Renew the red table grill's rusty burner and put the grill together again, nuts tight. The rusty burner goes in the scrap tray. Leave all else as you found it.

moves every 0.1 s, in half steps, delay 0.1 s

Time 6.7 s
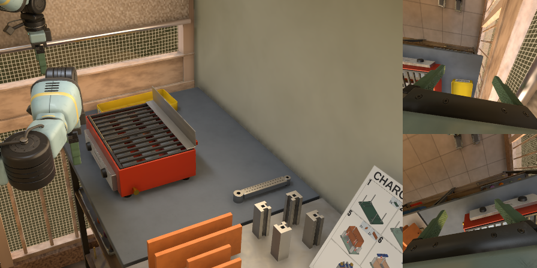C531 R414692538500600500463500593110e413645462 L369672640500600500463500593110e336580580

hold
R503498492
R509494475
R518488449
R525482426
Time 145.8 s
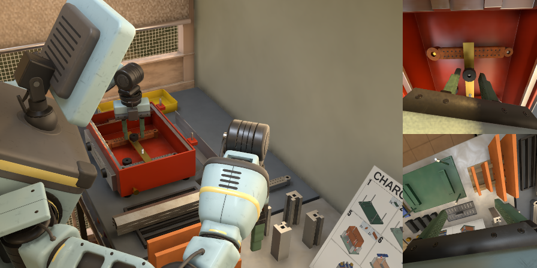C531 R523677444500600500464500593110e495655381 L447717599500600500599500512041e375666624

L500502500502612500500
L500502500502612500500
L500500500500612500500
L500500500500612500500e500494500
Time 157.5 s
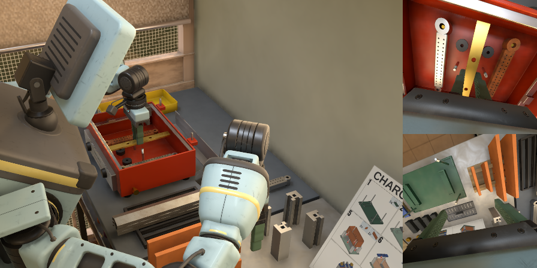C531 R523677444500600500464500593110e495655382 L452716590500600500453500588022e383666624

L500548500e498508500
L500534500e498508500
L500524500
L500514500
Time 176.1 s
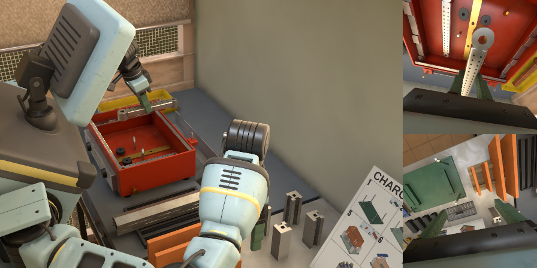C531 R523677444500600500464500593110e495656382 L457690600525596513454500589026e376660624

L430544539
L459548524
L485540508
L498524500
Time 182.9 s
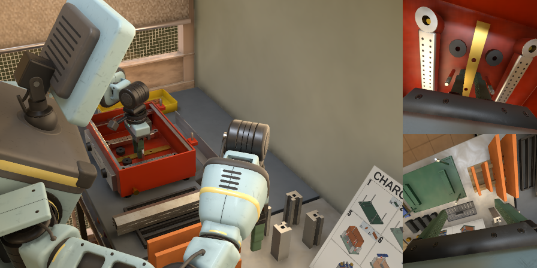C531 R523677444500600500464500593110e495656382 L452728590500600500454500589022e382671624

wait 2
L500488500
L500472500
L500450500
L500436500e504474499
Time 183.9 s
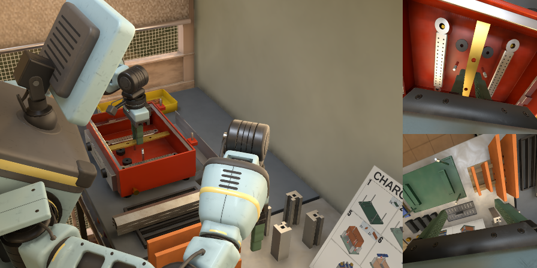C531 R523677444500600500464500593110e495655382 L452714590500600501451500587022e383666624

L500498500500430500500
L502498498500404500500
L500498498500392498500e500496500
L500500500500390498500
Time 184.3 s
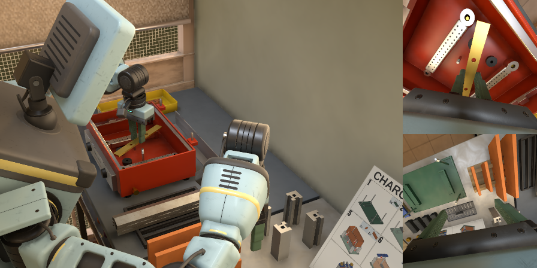C531 R523677444500600500464500593110e495655382 L452714590500600501412500547022e383666624

L500498500498390498500
L500496500498394500500
L500498500500416500500
L500498500500444500500e500494500
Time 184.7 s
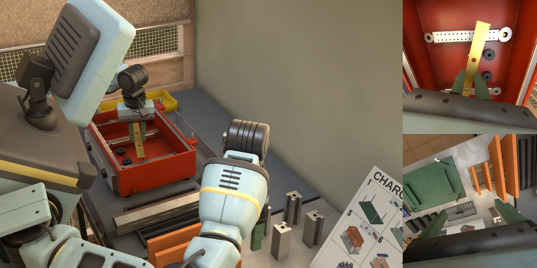C531 R523677444500600500464500593110e495656382 L452714590500600500404500471022e383666624

L500498500500472500500
L500498500
hold
L500498500500500500500
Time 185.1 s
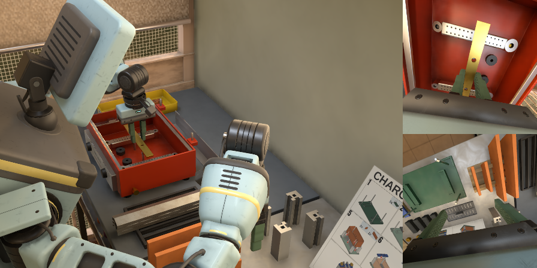C531 R523677444500600500464500593110e495656382 L452714590500600501411501454022e383665624

L500500500
L500506500
L500512500
L500514500
L500510500
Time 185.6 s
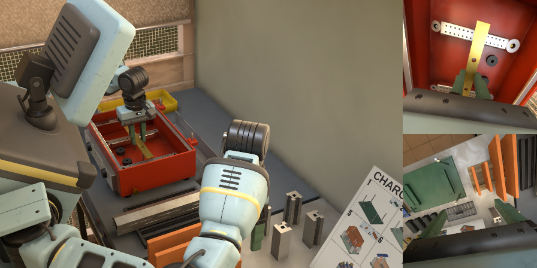C531 R523677444500600500464500593110e495656382 L452716590500600500411501454022e383666624

L500506500
L500500500
hold
hold
L500506500
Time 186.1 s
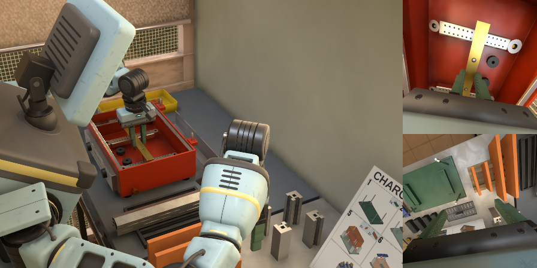C531 R523677444500600500464500593110e495656382 L452717590500600501411501454022e383667624

L500516500
L500522500
L500520500
hold
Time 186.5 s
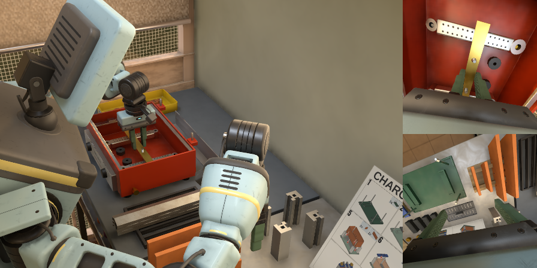C531 R523677444500600500464500593110e495656382 L452720590501600501411501454022e383667624

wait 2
L498508500
L498504502
L496502501
hold
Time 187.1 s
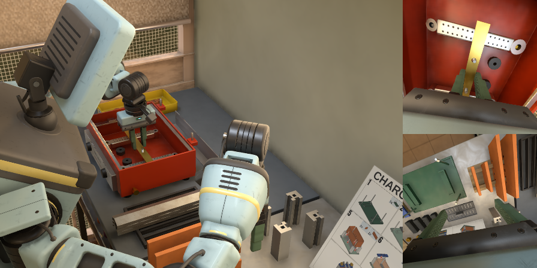C531 R523677444500600500464500593110e495656382 L452720590501600501411501454022e383668624

L498502498
L500502498
L502502498
hold
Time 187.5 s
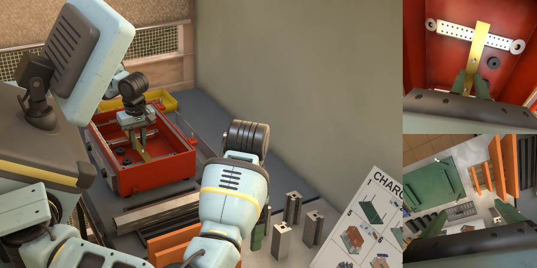C531 R523677444500600500464500593110e495656382 L452720590501600501411501454022e383668624

L504500499
L502498502
L501496504
hold
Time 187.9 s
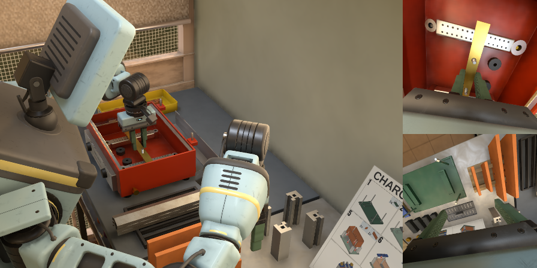C531 R523677444500600500464500593110e495656382 L452721590500600501411500454022e383668624

L498498502
hold
L498504500
L498510500
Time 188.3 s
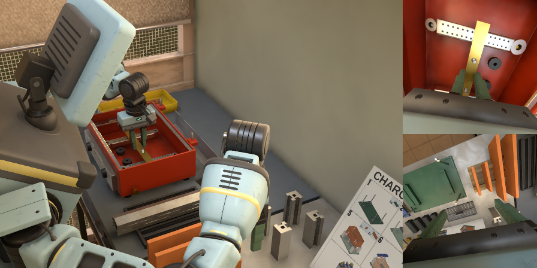C531 R523677444500600500464500593110e495656382 L452720590501600500411501454022e383668624

L500508500
hold
hold
L498504500500500500513
hold
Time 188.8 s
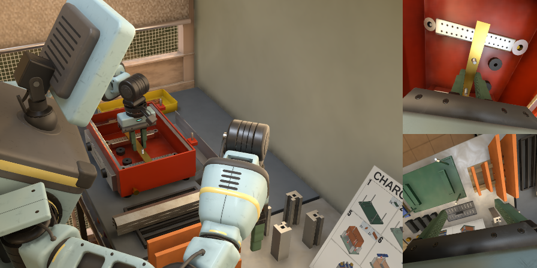C531 R523677444500600500464500593110e495656382 L452721590501600500411501454022e383668624

hold
L500502500
hold
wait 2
L500486500
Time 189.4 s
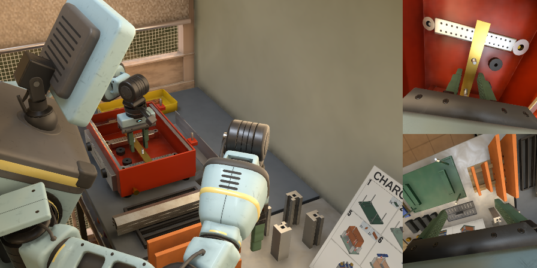C531 R523677444500600500464500593110e495656382 L452722590501600500411501454035e383668624

L498470500
L488454502
L474448503500500500505
L448460507
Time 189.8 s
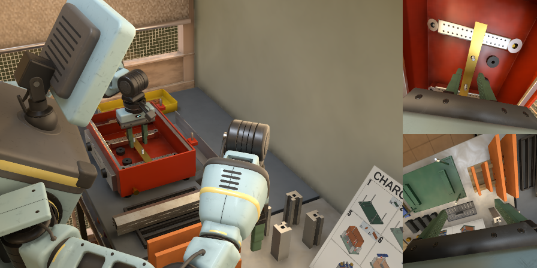C531 R523677444500600500464500593110e495656382 L451716590501600500411501454035e382667624

L431478509
L439490508
L458496505
L480498503500500502500
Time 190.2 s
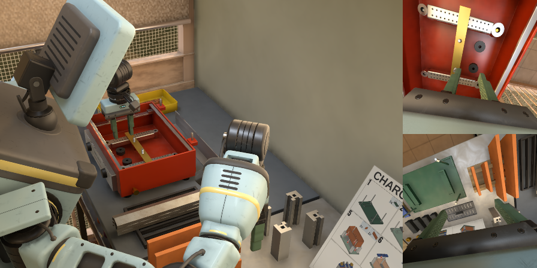C531 R523677444500600500464500593110e495656382 L439710592501600500411501454040e369665624

hold
L500500500
hold
hold
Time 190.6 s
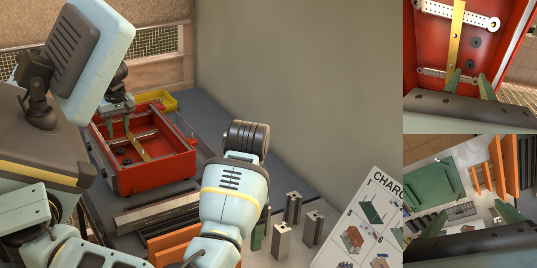C531 R523677444500600500464500593110e495656382 L436710592500600500411500454040e367665624

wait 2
L500512500
L500526500
L500546500
L502556500
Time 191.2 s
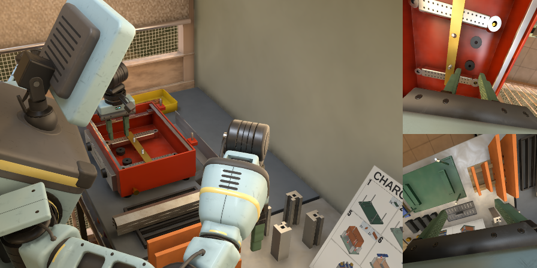C531 R523677444500600500464500593110e495656382 L436713592500600501411500454040e367665624

L502552500
L500540500
L500530500
L500524500
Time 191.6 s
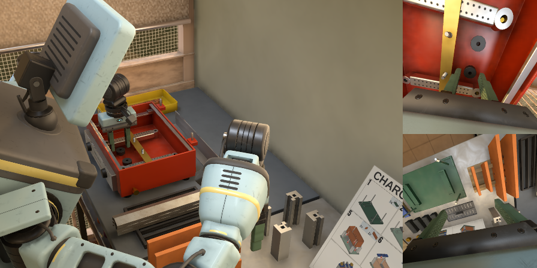C531 R523677444500600500464500593110e495656382 L436723592500600501411500454040e367668624

L500514500
hold
hold
L500498500500500500460
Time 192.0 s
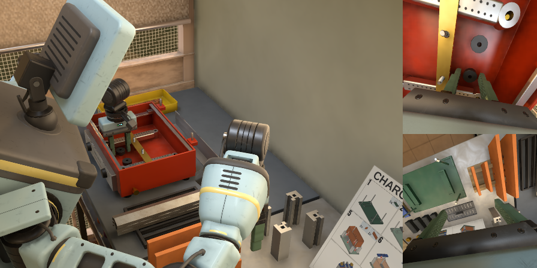C531 R523677444500600500464500593110e495656382 L436727592500600501411500454040e367669623

hold
L500500500
hold
hold
hold
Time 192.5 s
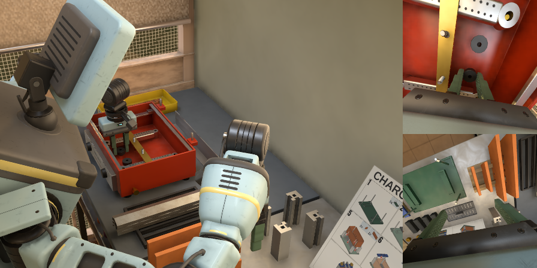C531 R523677444500600500464500593110e495656382 L436726592500600501411500454029e367669623

L500484500
L500466500
L502444502e502480502
L509432507
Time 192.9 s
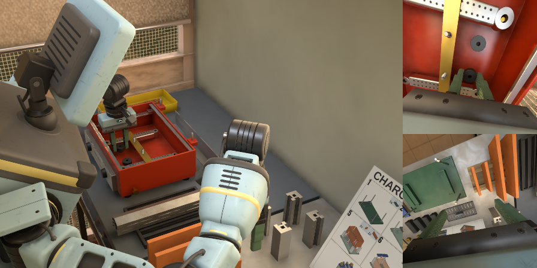C531 R523677444500600500464500593110e495656382 L436722592500600501411500454029e366668623

L531446520
L549472534
L549492534
L537500523
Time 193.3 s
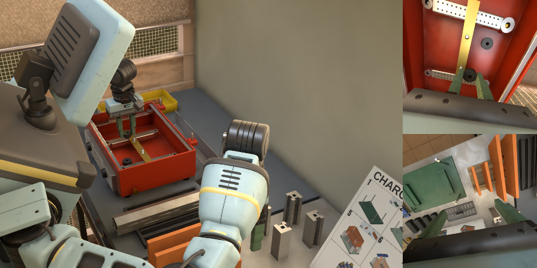C531 R523677444500600500464500593110e495655382 L444712597500600500411500454029e371665624

L520500512
L506500503500500498500
L500500502
hold
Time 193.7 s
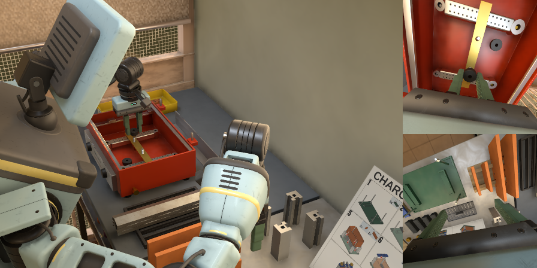C531 R523677444500600500464500593110e495655382 L447712599500600500411500454029e375665624

L500502500
L498508500
L498516500
L498516500
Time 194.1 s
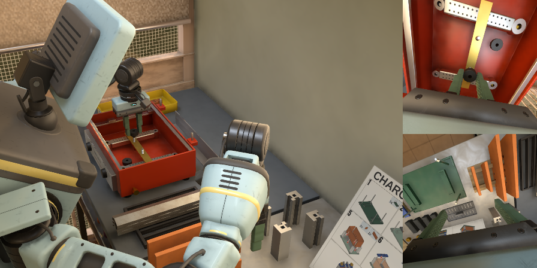C531 R523677444500600500464500593110e495655382 L447713599501600500411501454029e374665624

L500512500
hold
L500512500498500502500
hold
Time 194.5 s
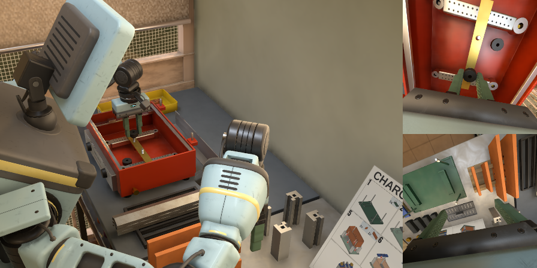C531 R523677444500600500464500593110e495655382 L447714599501600500411501454029e374666624

hold
L498510500
L498506502
hold
L498506500
L498506498
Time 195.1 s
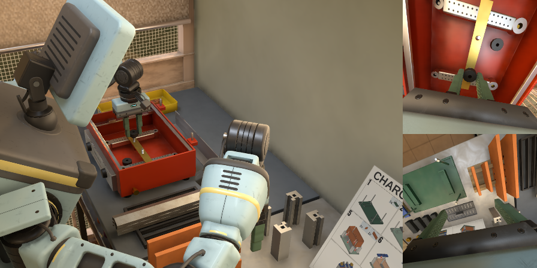C531 R523677444500600500464500593110e495656382 L447714599500600499411500454029e374666624

hold
L499506496
hold
L502506498
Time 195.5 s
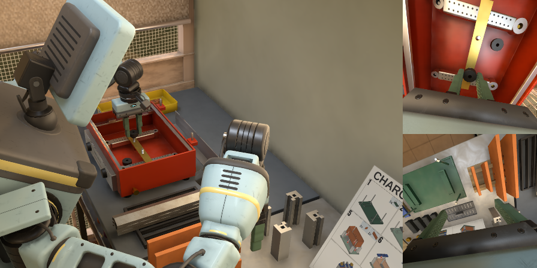C531 R523677444500600500464500593110e495655382 L447714599500600500411500454029e374666624

hold
L502500502
L501500504
hold
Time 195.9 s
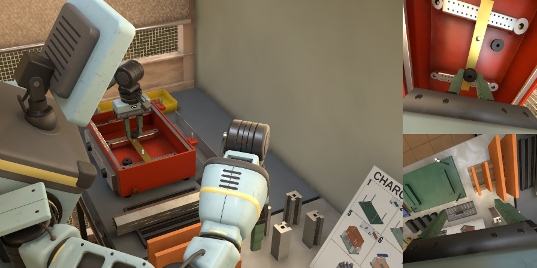C531 R523677444500600500464500593110e495655382 L447715599500600499411500454029e375666624

L499500504
hold
L497500504
L498502502
hold
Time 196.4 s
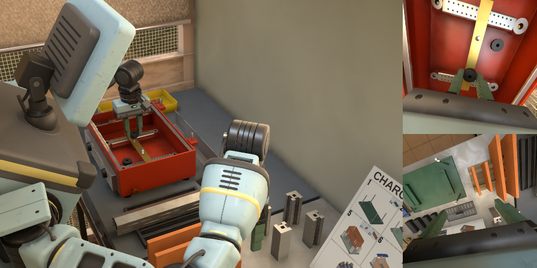C531 R523677444500600500464500593110e495655382 L447715599500600499411500454029e374666624

hold
L500502502
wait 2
L500506502
L500510502
L500512502
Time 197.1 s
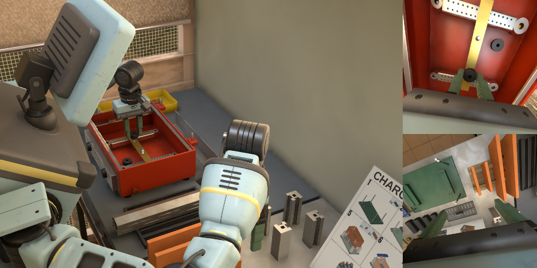C531 R523677444500600500464500593110e495655382 L447715599500600499411500454029e374666624

L500512502502502500500
L498508502502516500500
L498506502500536500500
L500506502500566500500
